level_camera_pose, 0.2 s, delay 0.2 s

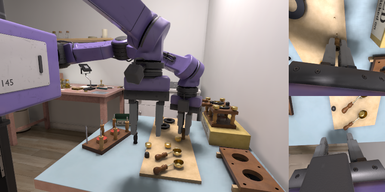R 7 147 343, 0 100 0, 100 0 -9, 45. L 142 221 510, 0 100 0, 89 0 -46, 13. Base. Camera 263, 0 20 98, 100 -2 0
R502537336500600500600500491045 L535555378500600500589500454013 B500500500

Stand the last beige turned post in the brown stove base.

L535546378500600500589500454007
